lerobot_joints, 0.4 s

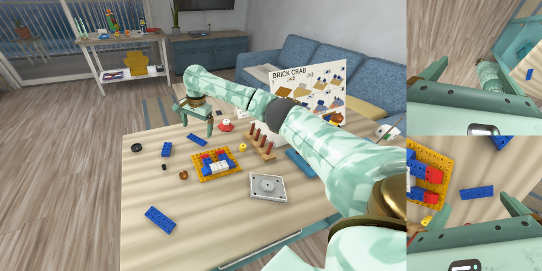R joints 82 37 -63 66 110 -119 -47, 624 -313 852, 0 0 -100, 93 38 0, 110. L joints 116 57 -81 84 -141 144 152, 534 382 1063, 0 0 -100, 0 -100 0, 110. Torso joints 239. Base. Camera 180 -46 1279, 62 -41 -67, -56 -83 0
{"right_j1.pos": 82.3, "right_j2.pos": 36.9, "right_j3.pos": -63.0, "right_j4.pos": 66.3, "right_j5.pos": 110.0, "right_j6.pos": -118.9, "right_j7.pos": -47.5, "right_grip.pos": 100, "left_j1.pos": 115.8, "left_j2.pos": 56.9, "left_j3.pos": -80.9, "left_j4.pos": 84.4, "left_j5.pos": -141.2, "left_j6.pos": 143.9, "left_j7.pos": 152.2, "left_grip.pos": 100, "t1.pos": 238.6, "forward.pos": 0.0, "left.pos": 0.0, "turn_left.pos": 0.0}

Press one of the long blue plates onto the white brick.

{"right_j1.pos": 81.0, "right_j2.pos": 35.6, "right_j3.pos": -63.1, "right_j4.pos": 64.2, "right_j5.pos": 106.8, "right_j6.pos": -115.9, "right_j7.pos": -46.3, "right_grip.pos": 100, "left_j1.pos": 115.7, "left_j2.pos": 56.9, "left_j3.pos": -80.9, "left_j4.pos": 84.3, "left_j5.pos": -141.2, "left_j6.pos": 143.9, "left_j7.pos": 152.2, "left_grip.pos": 100, "t1.pos": 238.6, "forward.pos": 0.0, "left.pos": 0.0, "turn_left.pos": 0.0}
